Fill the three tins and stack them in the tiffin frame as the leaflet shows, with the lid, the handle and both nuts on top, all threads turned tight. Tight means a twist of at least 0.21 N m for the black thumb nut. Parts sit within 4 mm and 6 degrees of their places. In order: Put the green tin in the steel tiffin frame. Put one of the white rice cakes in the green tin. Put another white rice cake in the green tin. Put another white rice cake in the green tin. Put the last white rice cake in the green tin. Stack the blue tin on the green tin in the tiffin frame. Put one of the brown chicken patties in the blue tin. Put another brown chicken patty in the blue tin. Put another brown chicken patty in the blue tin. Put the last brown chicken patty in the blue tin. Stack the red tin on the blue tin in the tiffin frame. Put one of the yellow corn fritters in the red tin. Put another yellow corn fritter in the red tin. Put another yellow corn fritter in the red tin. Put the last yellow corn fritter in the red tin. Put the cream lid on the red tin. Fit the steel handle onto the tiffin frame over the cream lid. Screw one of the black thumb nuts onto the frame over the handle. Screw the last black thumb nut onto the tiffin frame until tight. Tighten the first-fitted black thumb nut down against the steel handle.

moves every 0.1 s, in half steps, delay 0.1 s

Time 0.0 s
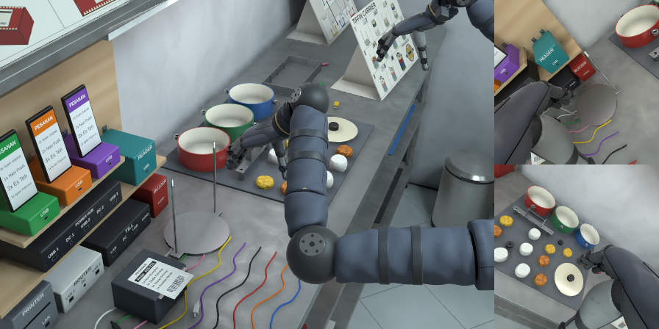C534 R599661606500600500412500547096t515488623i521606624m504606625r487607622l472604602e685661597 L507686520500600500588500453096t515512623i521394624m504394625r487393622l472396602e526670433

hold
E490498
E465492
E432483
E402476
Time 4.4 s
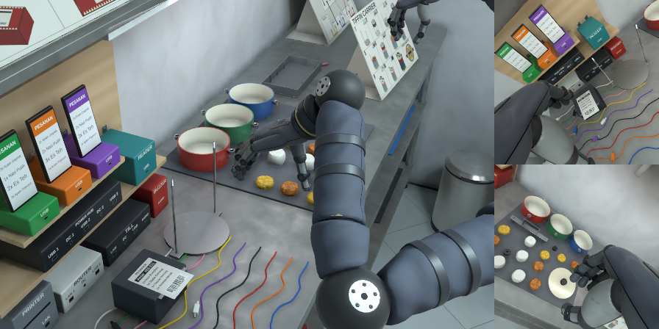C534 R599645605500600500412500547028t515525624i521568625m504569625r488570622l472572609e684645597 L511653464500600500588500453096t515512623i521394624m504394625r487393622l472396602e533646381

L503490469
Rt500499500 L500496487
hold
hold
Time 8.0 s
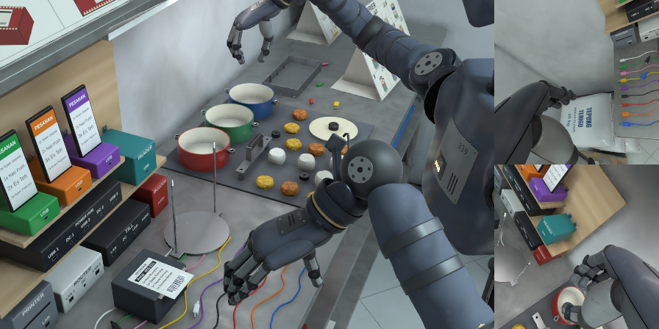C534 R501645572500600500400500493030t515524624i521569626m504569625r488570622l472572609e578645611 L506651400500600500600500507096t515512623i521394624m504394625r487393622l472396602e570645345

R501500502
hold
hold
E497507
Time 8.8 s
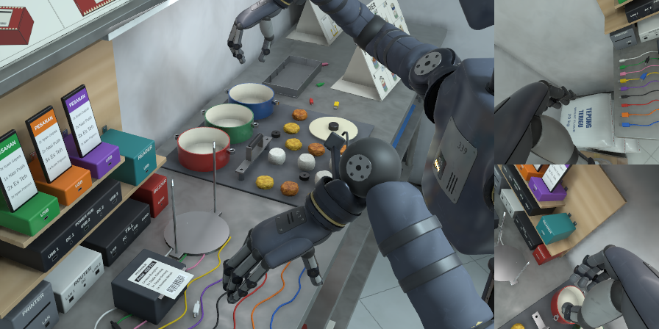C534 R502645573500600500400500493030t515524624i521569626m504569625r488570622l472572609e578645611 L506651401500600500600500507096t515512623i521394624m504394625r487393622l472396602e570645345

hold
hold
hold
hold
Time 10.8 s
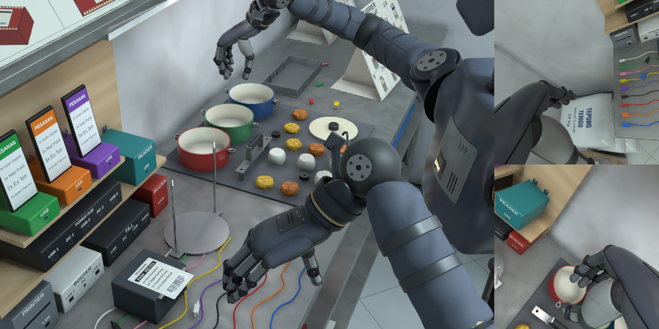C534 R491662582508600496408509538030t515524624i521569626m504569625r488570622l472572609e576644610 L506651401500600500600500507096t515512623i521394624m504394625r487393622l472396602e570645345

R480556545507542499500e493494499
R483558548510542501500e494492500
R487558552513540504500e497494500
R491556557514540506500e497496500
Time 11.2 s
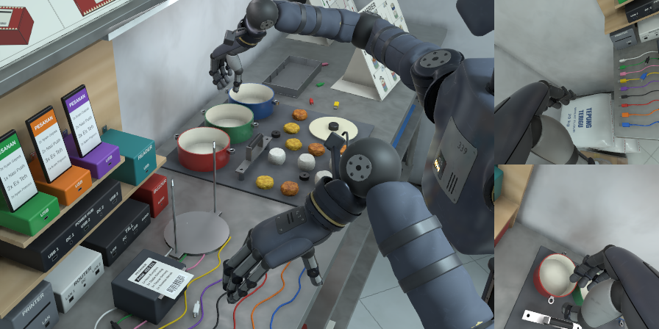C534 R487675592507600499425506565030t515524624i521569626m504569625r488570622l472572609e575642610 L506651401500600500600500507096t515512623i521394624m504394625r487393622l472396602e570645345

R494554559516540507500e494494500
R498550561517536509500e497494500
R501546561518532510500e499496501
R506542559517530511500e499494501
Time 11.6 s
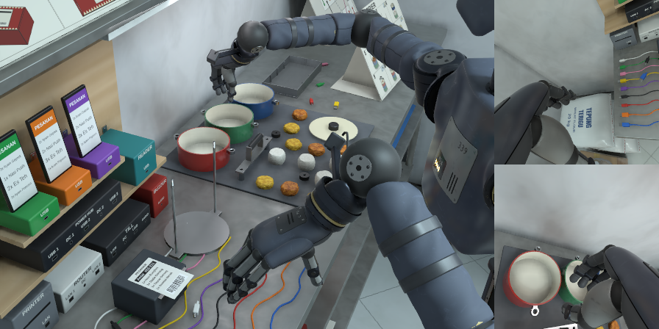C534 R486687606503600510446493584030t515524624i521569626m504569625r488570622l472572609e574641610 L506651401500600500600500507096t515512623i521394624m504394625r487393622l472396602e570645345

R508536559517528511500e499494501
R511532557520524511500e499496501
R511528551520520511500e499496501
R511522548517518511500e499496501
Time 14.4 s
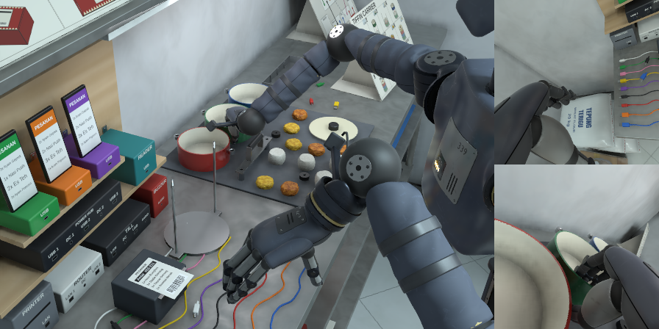C534 R490733633492592538481461590026t515526624i521567626m504567625r488568622l472571609e561649604 L506651401500600500600500507096t515512623i521394624m504394625r487393622l472396602e570645345

Rt500505500i500494500m500495500r500495500l500501500
Rt500504500i500494500m500495500r500494500l500502500
Rt500504500i500494500m500495500r500495500
Rt500504500i500493500m500495500r500494500
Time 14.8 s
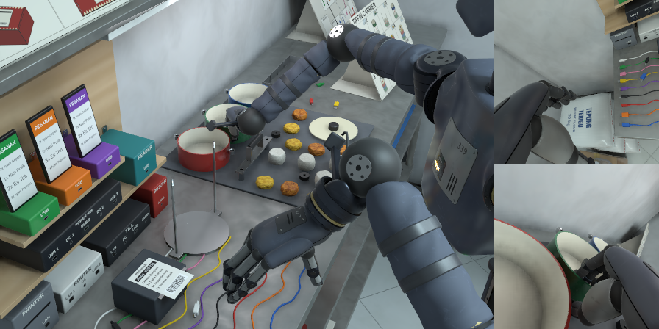C534 R490733633492592538481461590013t515532624i521559626m504560626r488560622l473571609e561649604 L506651401500600500600500507096t515512623i521394624m504394625r487393622l472396602e570645345

Rt500504500i500493500m500495500r500494500
Rt500504500i500494499m500495500r500494500
Rt500504500i500497499m500494500r500499499
Rt500501500i500497499m500497500r500498499
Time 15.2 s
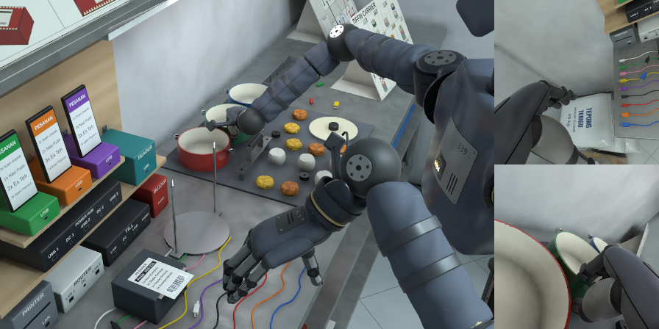C534 R490733633492592538481461590004t515535625i521553626m504554626r487555622l472571609e561648604 L506651401500600500600500507096t515512623i521394624m504394625r487393622l472396602e570645345

Rt500508498i500495499m500499499
Rt501514495i499491497m500499498l500499500
Rt502519492i499488495m500498497r501497499
Rr501496499
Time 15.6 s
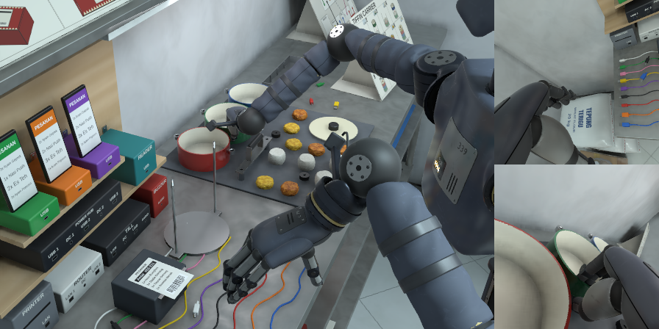C534 R490734633492592538481461590000t515536624i521551625m504552624r487555622l472570609e561648604 L506651401500600500600500507096t515512623i521394624m504394625r487393622l472396602e570645345

Rt502519493i499490496m500497499l500499500
Rr500496498
Rl500499500
Rl500499500
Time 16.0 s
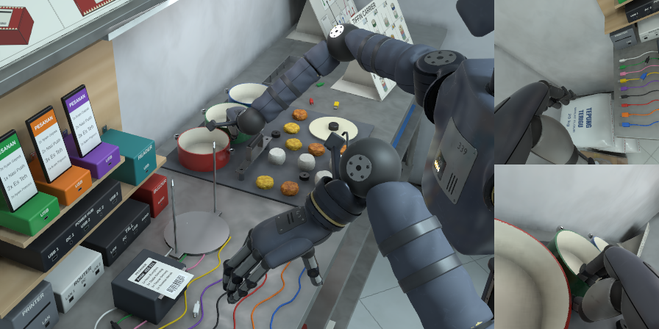C534 R490734633492592538481462590000t515537624i521551625m504551624r488554621l472570609e561648604 L506651401500600500600500507096t515512623i521394624m504394625r487393622l472396602e570645345

hold
R500498500
Ri499489496r500498499l501498500
hold
hold
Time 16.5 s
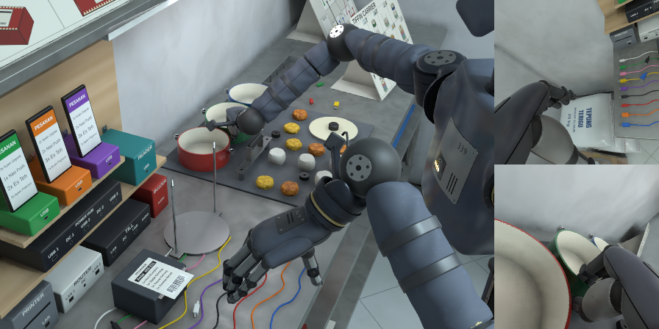C534 R490734633492592538481462590000t515536624i522551626m504551624r487555622l473568609e561648604 L506651401500600500600500507096t515512623i521394624m504394625r487393622l472396602e570645345

R500488500
R500474500
R500452500
R501432499
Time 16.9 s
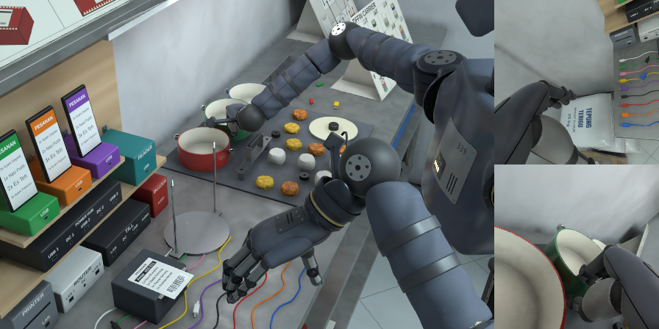C534 R490728633492592538481461590000t515536624i522551626m504551624r487555621l473567609e564647606 L506651401500600500600500507096t515512623i521394624m504394625r487393622l472396602e570645345

R500414497
R497402494503498500500e532470516
R486398486503490500500e530472513
R475402474500484500500e524478510
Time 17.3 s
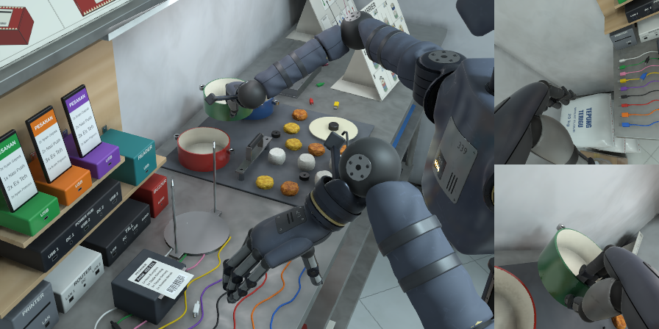C534 R489708631491592538478461589000t515536624i522551626m504551624r487554621l473567609e571641609 L506651401500600500600500507096t515512623i521394624m504394625r487393622l472396602e570645345

R465408465500478500500
R461412457503472500500
R461416449501468501500
R463418446501468501500
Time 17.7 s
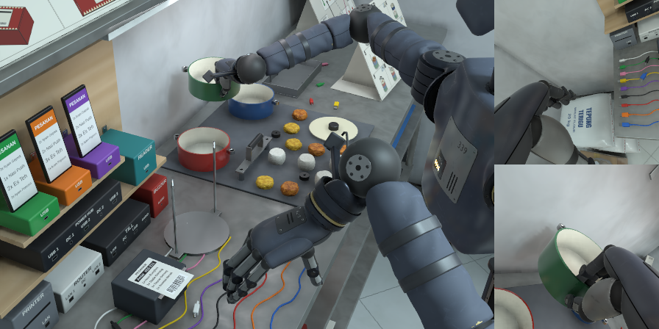C534 R480689622483592535460461583000t515536624i522551626m504551624r487554621l473567609e574638610 L506651401500600500600500507096t515512623i521394624m504394625r487393622l472396602e570645345

R468424442501466501500
R470430436500466500500
R476436431500466500500
R479442428501464501500
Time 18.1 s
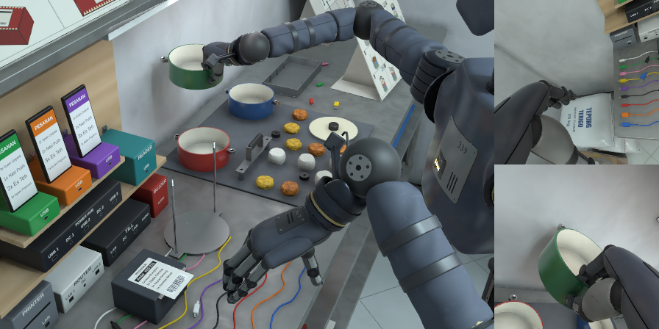C534 R474673608475592530441461570000t515536624i522550626m504551624r487555621l473567609e575636610 L506651401500600500600500507096t515512623i521394624m504394625r487393622l472396602e570645345

R486452426501464501500
R493458425500464500500
R499468422500464500500
R502476419500464503500
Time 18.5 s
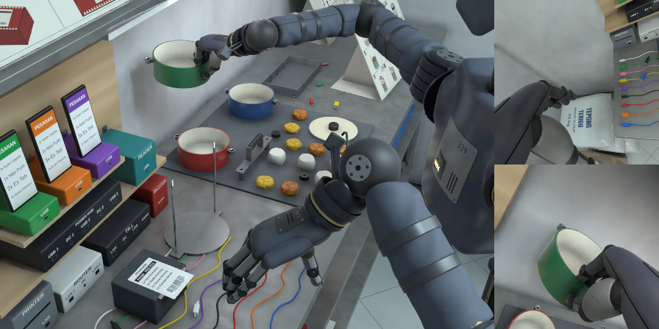C534 R471665591468592522424461552000t515536624i522550626m504551624r487555621l473567609e575635610 L506651401500600500600500507096t515512623i521394624m504394625r487393622l472396602e570645345

R506484418500464503500e506494500
R512490415500464500500e507492501
R517500412500464500500
R521506411499464501500
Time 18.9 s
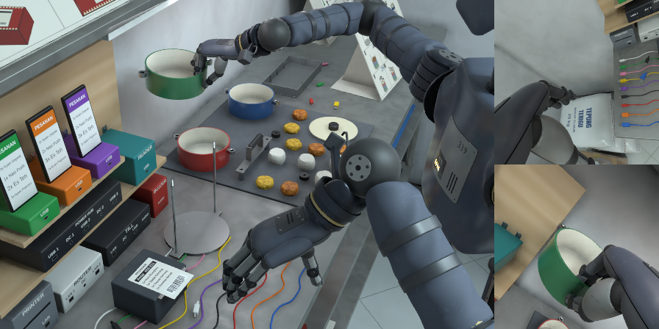C534 R473663572463592513413461529000t515536624i522550626m504551624r487555621l473567609e576634610 L506651401500600500600500507096t515512623i521394624m504394625r487393622l472396602e570645345

R526514410499464501500
R531520410500464500500
R534526410500466500500
R536532411499468501500
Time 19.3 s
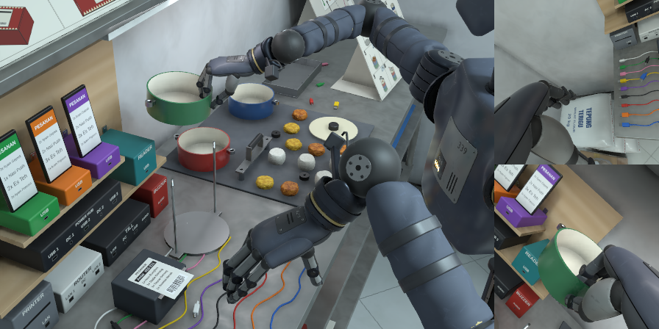C534 R479667552461592503408461505000t515536624i522551626m504551624r487555621l473567609e575635610 L506651401500600500600500507096t515512623i521394624m504394625r487393622l472396602e570645345

R533532422499472501500
R528528438500478500500
R524522453500482500500e493496496
R518516465499488501500
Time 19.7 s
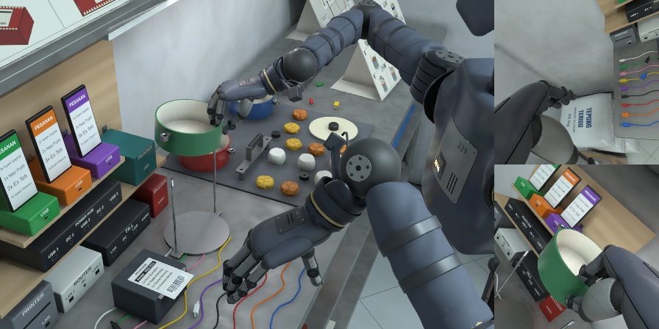C534 R486674538462592496409461488000t515536624i522550626m504551624r487555621l473567609e573635610 L506651401500600500600500507096t515512623i521394624m504394625r487393622l472396602e570645345

R510506479500494503500
R504502493
hold
hold
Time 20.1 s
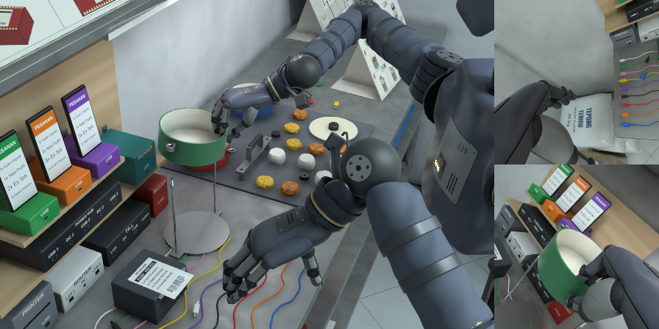C534 R487675535461592495409461486000t515536624i522550626m504551624r487555621l473567609e572635609 L506651401500600500600500507096t515512623i521394624m504394625r487393622l472396602e570645345

R499506501499500496500
R499514501500500489500
R499526499500500486500
R500536497500500489500
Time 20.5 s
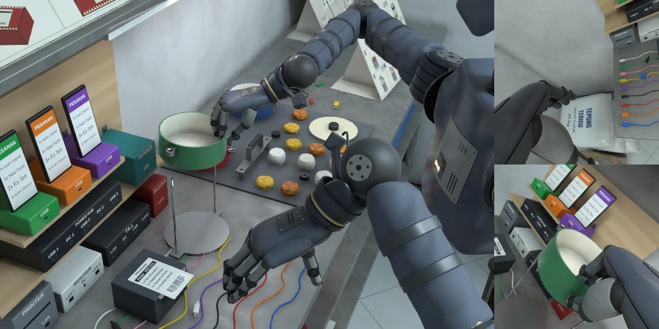C534 R487679535468594494407467486000t515536624i522550626m504551624r487555621l473567609e570635609 L506651401500600500600500507096t515512623i521394624m504394625r487393622l472396602e570645345

R500544497
R500542500
R501532501
R501520501
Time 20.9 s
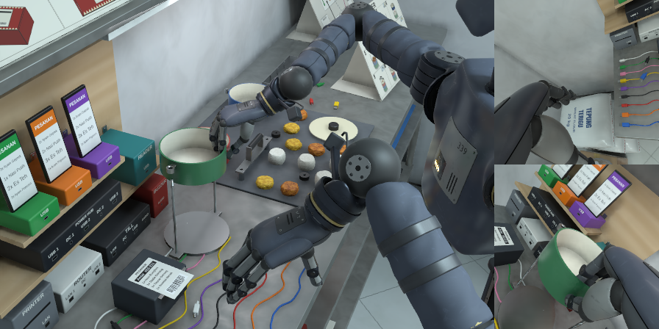C534 R487688535470595494406470486000t515536624i522551626m504551624r487555621l473567609e569637608 L506651401500600500600500507096t515512623i521394624m504394625r487393622l472396602e570645345

R501508499
R501500499
Rt502520492l500499500
hold
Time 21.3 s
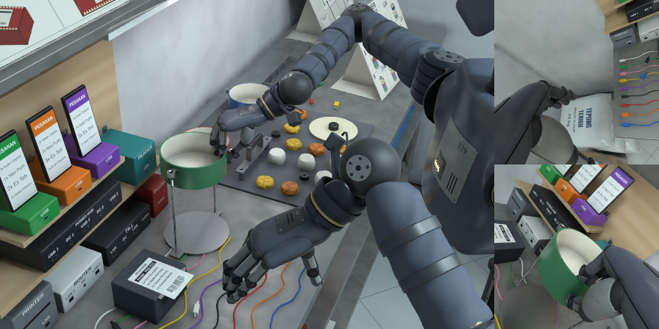C534 R487689535470595494406470486000t515536624i522551626m504551624r487555621l473567609e568637608 L506651400500600500600500507096t515512623i521394624m504394625r487393622l472396602e570645345

hold
R501502499499502499500
R501506499499504499500
R501512499m501497499l500498500
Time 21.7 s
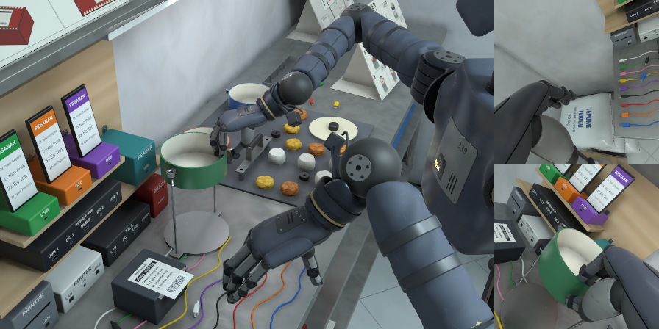C534 R487690534471596494405471487000t515536624i522551626m504551624r487555621l472567610e568637608 L506651401500600500600500507096t515512623i521394624m504394625r487393622l472396602e570645345

R501516499
R500518500
R500518500
R501516501
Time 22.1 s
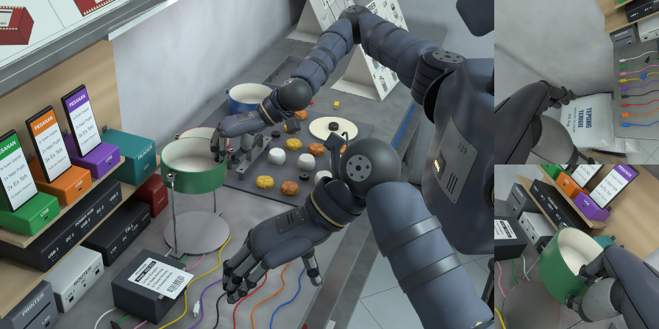C534 R487694534471596494405471488000t515536624i522551626m505551624r487554621l472566610e567638607 L506651401500600500600500507096t515512623i521394624m504394625r487393622l472396602e570645345

R501512501
Rl500498499
hold
hold
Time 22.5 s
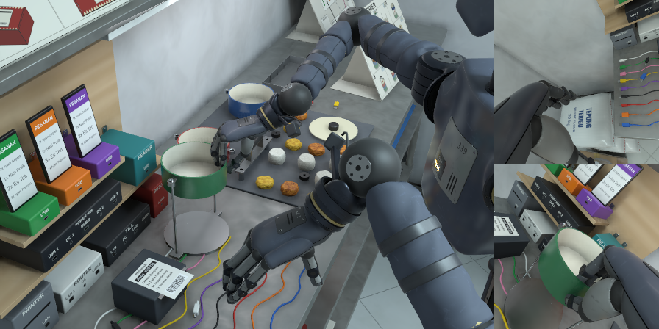C534 R487696534471596494405471488000t515536624i522551626m505551624r487554621l472565609e567639607 L506651401500600500600500507096t515512623i521394624m504394625r487393622l472396602e570645345

R500508500500500500500
R500522500501498499500r501499500l501500500
R500544500e486504494
R500562500
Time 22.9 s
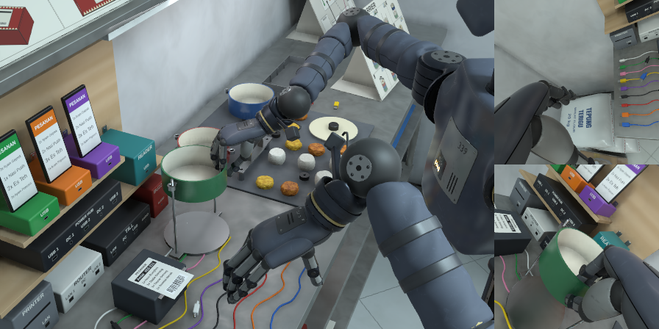C534 R487701534472596495405472486000t516537624i522551626m505551624r488555622l473566609e565640607 L506651401500600500600500507096t515512623i521394624m504394625r487393622l472396602e570645345

R499572499
R500576500
R501576499r500498499l499500500
R503576500
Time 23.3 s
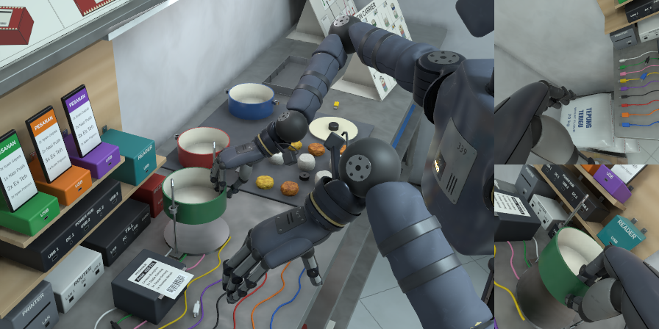C534 R487718534472596495405472486000t516537624i522551626m505551624r488555622l473566609e561646604 L506651401500600500600500507096t515512623i521394624m504394625r487393622l472396602e570645345

R500566500
R500554500
R500536500
R503524500e490506493
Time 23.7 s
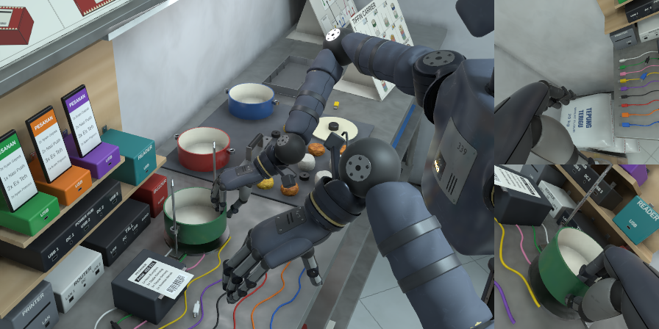C534 R487731534472596495405472486000t516537624i522551626m505551624r488555622l473566609e558651602 L506651401500600500600500507096t515512623i521394624m504394625r487393622l472396602e570645345

R500516500e492502494
R500514500t501515495i499492497r500499500
Rt500505498i499497499m500499499
Rt500499500i500501500m500501500r500501500l500501500
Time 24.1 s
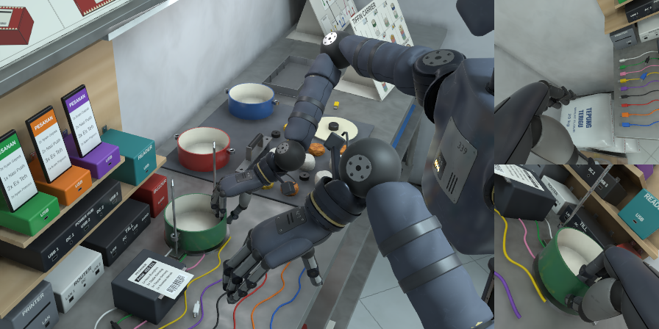C534 R487734534472596495405472486000t515536624i522551626m505551624r488555622l473566609e557652601 L506651401500600500600500507096t515512623i521394624m504394625r487393622l472396602e570645345

Rt500498500i500502500m500502500r500502500l500503500
Rt500497500i500504500m500504500r500504500l500504500
R500500500501500499500t500496500i500504500m500505500r500505500l500505500
Rt500491500i500516501m500512501r500509500l500509500
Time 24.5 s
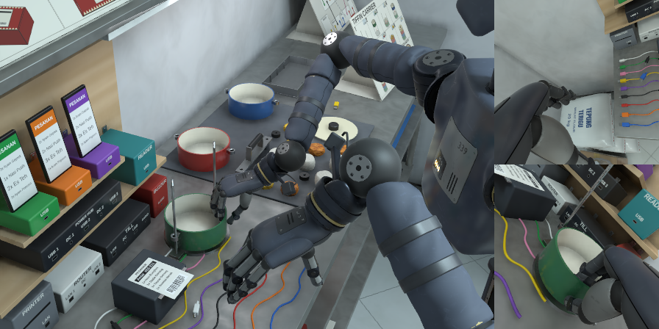C534 R487734534472596495405472486007t515532624i521555626m505555624r488559622l473570609e557652601 L506651401500600500600500507096t515512623i521394624m504394625r487393622l472396602e570645345

Rt500494500i500512500m500511501r500508500l500506500
Rt500497500m499508501l500501500
Rl500496500
Rl500494500
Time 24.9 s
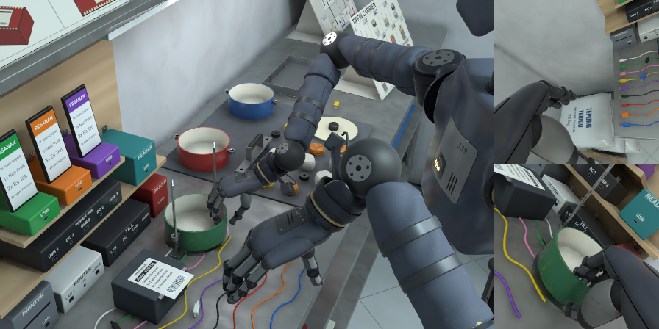C534 R487734534473596495405472486024t515527624i522566626m504566625r488566622l473574609e557652601 L506651401500600500600500507096t515512623i521394624m504394625r487393622l472396602e570645345

Rl500495500
hold
hold
R501492501
R501482501
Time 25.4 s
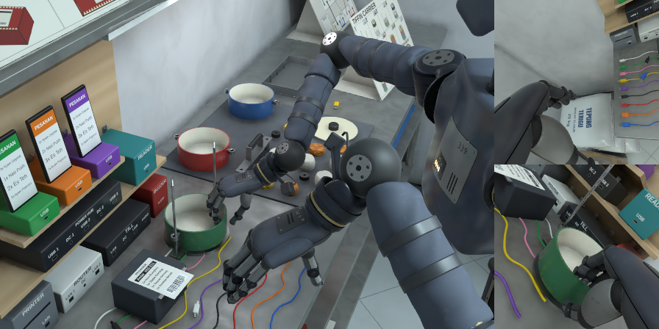C534 R487733534473596495405472486024t515527624i522567626m504566625r488567622l473569609e557652601 L506651401500600500600500507096t515512623i521394624m504394625r487393622l472396602e570645345

R500472500
R500464500
R500446500
R500430500
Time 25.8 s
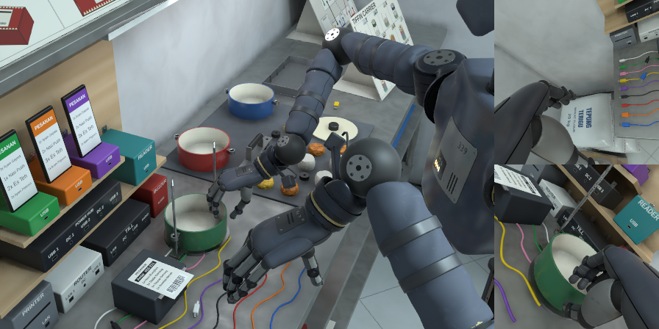C534 R487727534473596495405472486024t515527624i522567626m504566625r488567622l473569609e559648603 L506651401500600500600500507096t515512623i521394624m504394625r487393622l472396602e570645345

R500414500
R500406500e521458516
R500402500
R500402500
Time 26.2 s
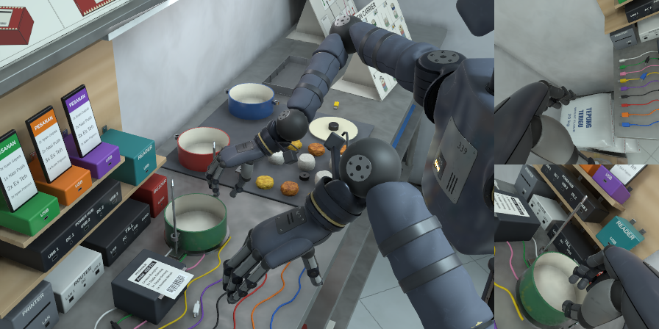C534 R487707535472596495405472486024t515527624i522567626m504566625r488567622l473569609e564640606 L506651401500600500600500507096t515512623i521394624m504394625r487393622l472396602e570645345

R500402500
R500404500
R501412499
R500424500
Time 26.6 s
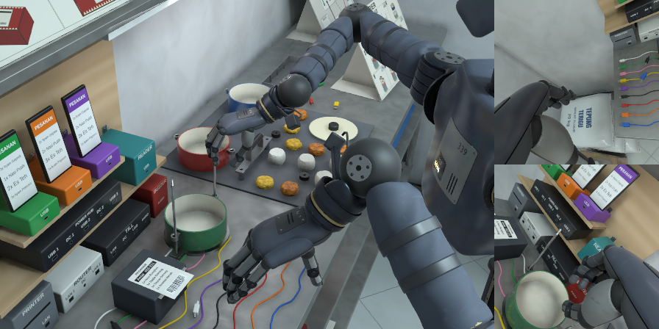C534 R487686535472596495405472486024t515527624i522567626m504566625r488567622l473569609e568635608 L506651401500600500600500507096t515512623i521394624m504394625r487393622l472396602e570645345

R499444499
R499466499
R500486500
hold
